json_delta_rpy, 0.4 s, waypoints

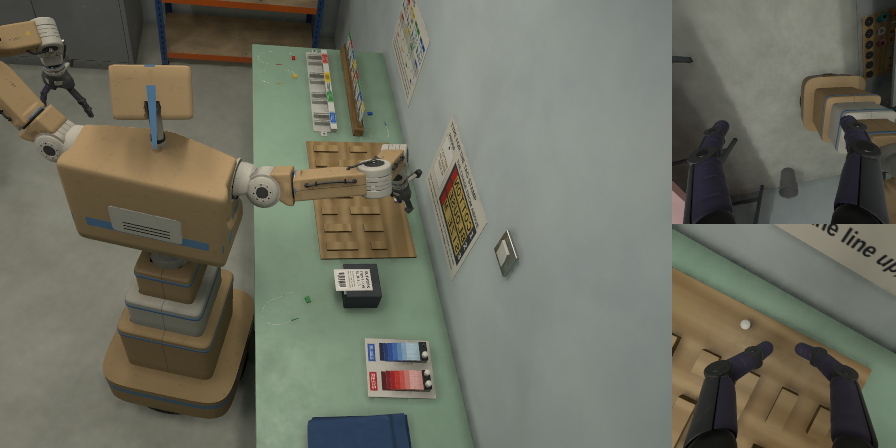R 341 -707 80, 23 -30 -93, -75 -66 2, 25, tips 0 -21 146, 0 21 146. L 289 413 235, 0 0 -100, 0 -100 0, 126, tips 0 75 146, 0 -74 147. Base. Camera -938 -458 1528, 62 -2 -79, 16 -98 15

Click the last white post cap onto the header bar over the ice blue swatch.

{"right": {"position": {"x": 63.5, "y": 16.9, "z": -25.1}, "rotation": {"roll": 1.4, "pitch": -0.5, "yaw": 11.9}, "thumb": {"thumb_x": 0.0, "thumb_y": -0.5, "thumb_z": 0.1}, "index": {"index_x": 0.0, "index_y": 0.1, "index_z": -0.5}}, "left": {"position": {"x": 0.7, "y": 0.5, "z": -0.6}, "rotation": {"roll": -0.1, "pitch": 0.1, "yaw": 0.0}}, "base": {"forward": -0.1, "left": 0.2, "turn_left": 0.0}}
